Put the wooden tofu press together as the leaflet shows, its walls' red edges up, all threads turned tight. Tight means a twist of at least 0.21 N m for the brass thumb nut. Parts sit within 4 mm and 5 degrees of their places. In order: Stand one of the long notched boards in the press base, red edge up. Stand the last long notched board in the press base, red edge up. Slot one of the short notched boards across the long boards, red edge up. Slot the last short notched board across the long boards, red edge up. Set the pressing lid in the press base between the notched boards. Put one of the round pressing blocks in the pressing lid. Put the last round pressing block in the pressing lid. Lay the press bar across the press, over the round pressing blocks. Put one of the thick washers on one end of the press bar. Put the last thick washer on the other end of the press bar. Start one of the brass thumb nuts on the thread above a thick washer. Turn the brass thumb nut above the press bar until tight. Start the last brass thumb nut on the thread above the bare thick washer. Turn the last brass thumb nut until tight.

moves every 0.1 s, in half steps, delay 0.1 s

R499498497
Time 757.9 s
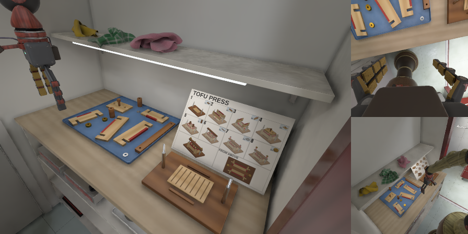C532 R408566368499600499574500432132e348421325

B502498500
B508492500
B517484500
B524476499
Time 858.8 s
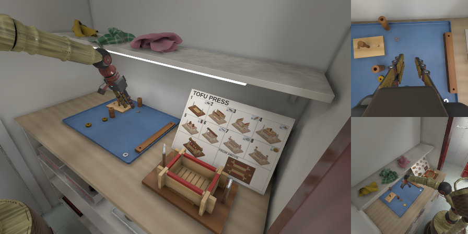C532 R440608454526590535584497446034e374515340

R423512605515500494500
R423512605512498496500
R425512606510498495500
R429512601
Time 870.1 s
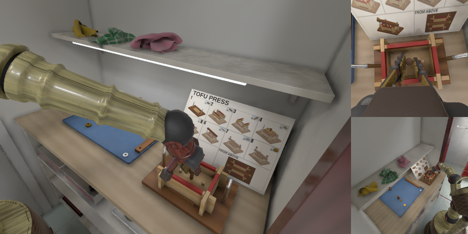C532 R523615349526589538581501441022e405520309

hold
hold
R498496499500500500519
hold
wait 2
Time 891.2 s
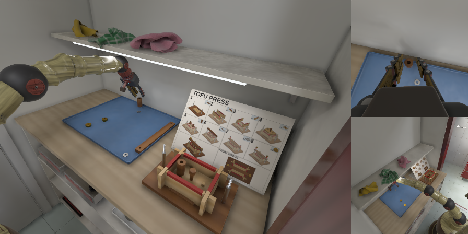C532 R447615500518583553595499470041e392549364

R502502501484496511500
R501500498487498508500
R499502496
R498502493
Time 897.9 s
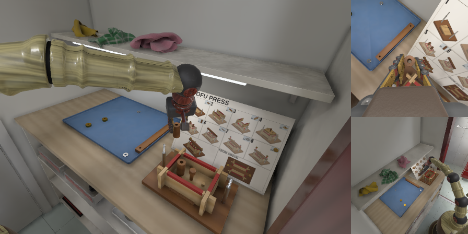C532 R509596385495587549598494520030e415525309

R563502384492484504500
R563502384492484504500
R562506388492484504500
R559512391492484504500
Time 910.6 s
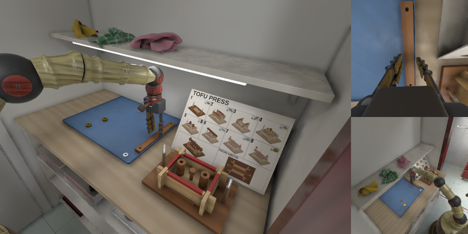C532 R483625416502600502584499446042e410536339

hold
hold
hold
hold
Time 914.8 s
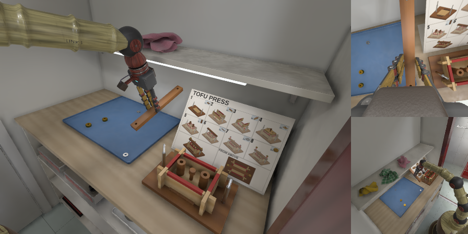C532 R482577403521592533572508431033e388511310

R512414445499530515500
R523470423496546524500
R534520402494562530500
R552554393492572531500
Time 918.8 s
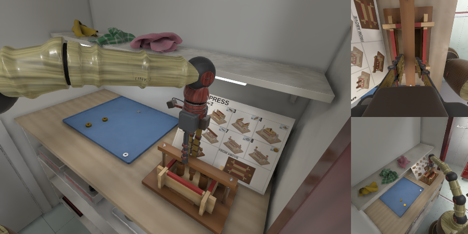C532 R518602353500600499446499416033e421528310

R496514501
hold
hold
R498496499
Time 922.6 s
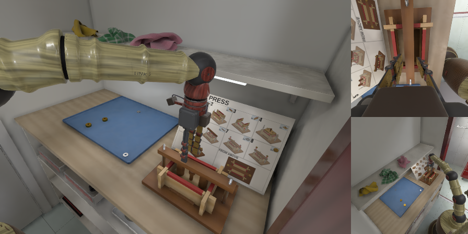C532 R518598353500600499446499416043e421523310

R470496484 B514495500
R467496485 B515494500
R468496488 B515494500
R471496486 B515495500
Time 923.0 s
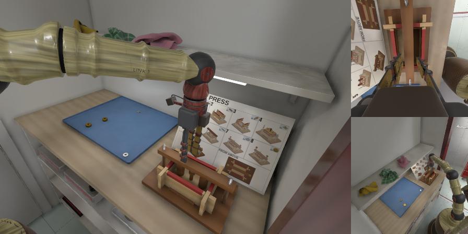C532 R517598353500600499446500416043e421520310

R471496486 B514495499
R472496489 B512495500
R478496491 B510496500
R480496491 B509497500
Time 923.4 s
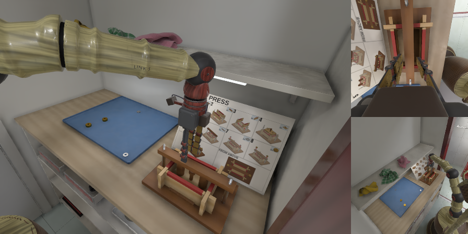C532 R518598353500600499446500416043e421517311

R485494493 B507497500
R489496496 B505498500
hold
R494496498
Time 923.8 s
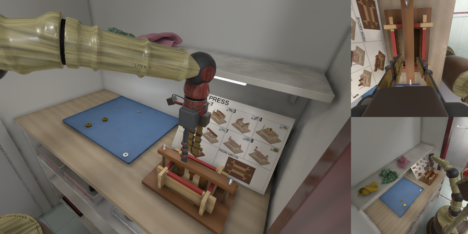C532 R518598353500600499446499416043e422516311

hold
hold
hold
R475492511500490500491
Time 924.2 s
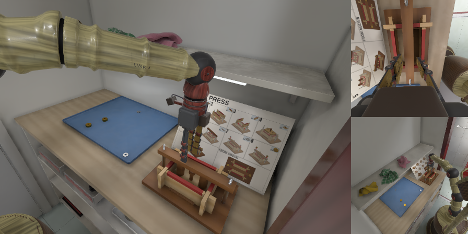C532 R518598353500600499446499416043e421515311

R448484523500478500500
R414478537500462500500
R392480549500452500500
R381492556500448500500
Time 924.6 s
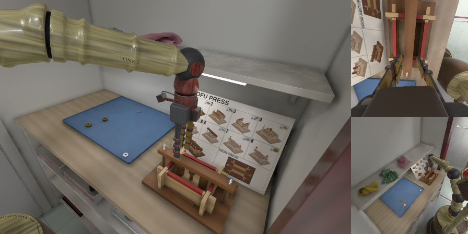C532 R508596357500600499460499409043e414512311

R383510556499448502500
R391540551499450502500
R400564547501452503500
R404578544501454503500
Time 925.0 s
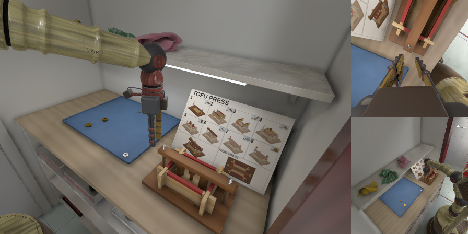C532 R482600370502600499500499400034e398508309

R404580544501456503500
R404582544501456503500
R409578542501458503500
R426562533501466503500
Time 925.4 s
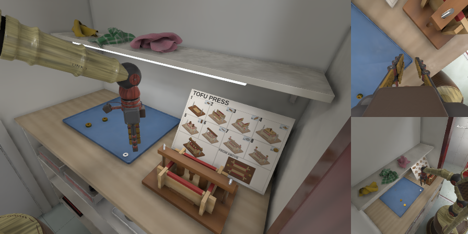C532 R464616379501600499529499404034e394509310

R449542521501476503500
R475520511
R493506502502496501500
hold
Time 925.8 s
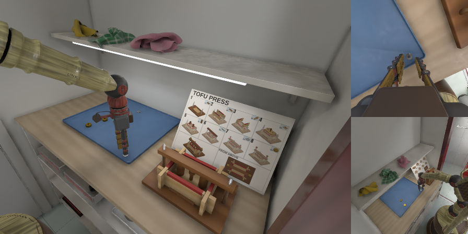C532 R452626384500600499546499411034e392510312

hold
hold
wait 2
R503498497
R504498495
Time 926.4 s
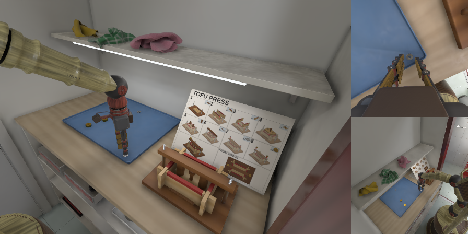C532 R452626385500600499546499411034e392510312

hold
hold
hold
R503508499
R504520501
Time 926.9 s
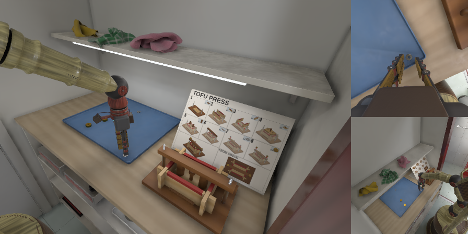C532 R453626384500600500546499411034e392510312

R503530499
R501530498
R499520496
hold
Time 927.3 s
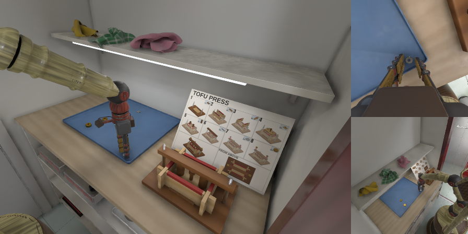C532 R453633385500600499546499411034e394511315

hold
R501502498500500500490
R501502498500500500490
R501502498500500500490
hold
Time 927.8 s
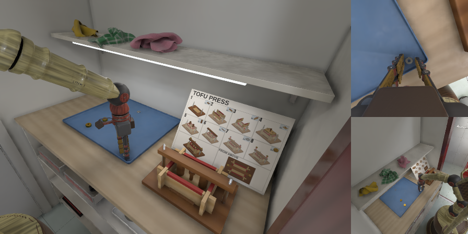C532 R453633385500600499546500411034e395511315

hold
hold
R499500496500500500471
hold
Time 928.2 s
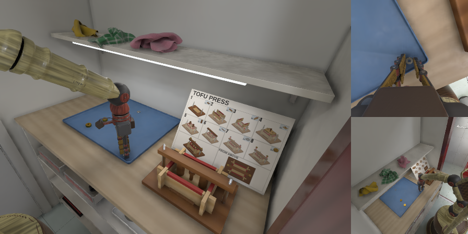C532 R453633385500600499546500411024e395511315

hold
hold
hold
hold
hold
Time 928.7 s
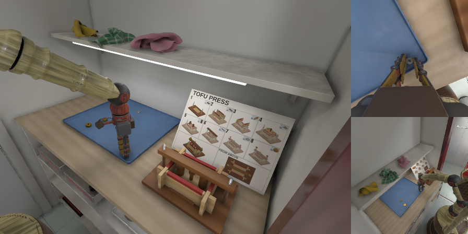C532 R453633385500600499546500411022e395511315

hold
hold
hold
hold
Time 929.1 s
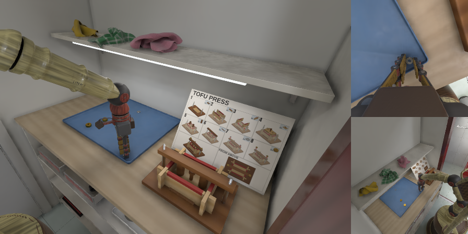C532 R453633385500600499546500411022e395511315

hold
R501494498
R501488498
R501478498
R499470496
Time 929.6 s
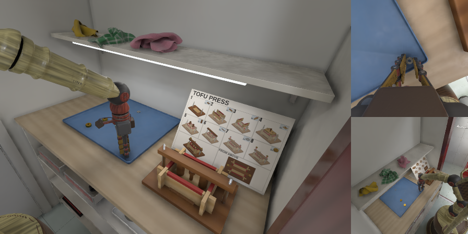C532 R453632385500600499546499411021e394511315

R504464495
R513458494
R537440485
R562422476
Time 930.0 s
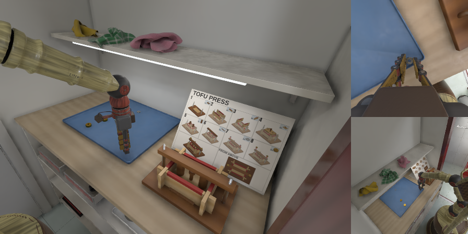C532 R455624384500600499546499411021e393510313

R581408470
R588402468
R591404467
R593410465
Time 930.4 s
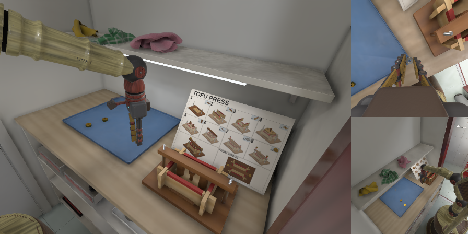C532 R472605378499600500546500411021e396508311

R603436460
R610464460499502497500
R593492465
R567504476
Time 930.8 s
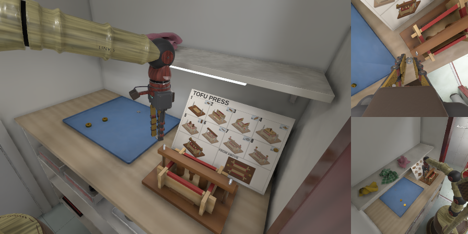C532 R494594370499600500545500411021e406510312

R532508485
R508506494
hold
hold
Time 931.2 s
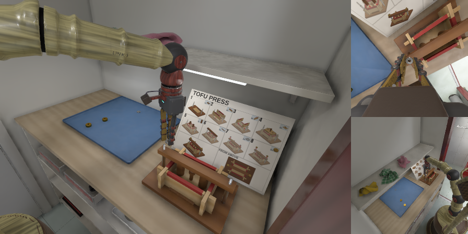C532 R500596368500600499545499411021e411512313

hold
hold
R498498499
hold
R496498501
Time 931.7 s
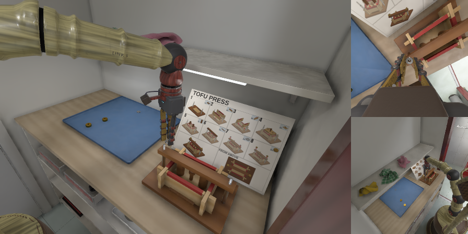C532 R500596368500600499545499411021e411512313

hold
hold
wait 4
R487496494
R478498491
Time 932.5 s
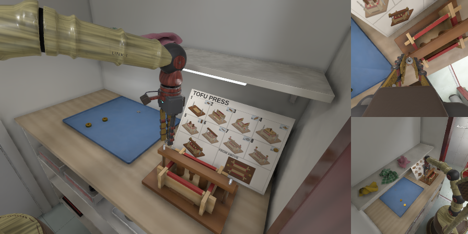C532 R500596368500600499545499411021e411512313

R478498491
R487500494
R494502498499500502500
R498504499
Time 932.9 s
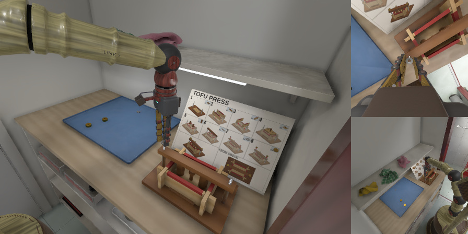C532 R496596367500600499545499411021e408511312

R499504497
R499504497
R499506497
R498508499
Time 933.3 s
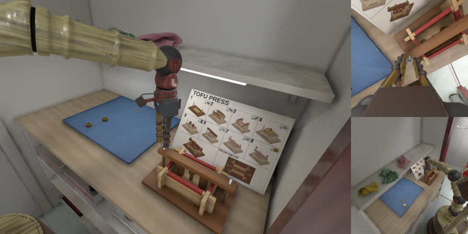C532 R496598367499600499545499411021e409511312

hold
hold
hold
R496502499
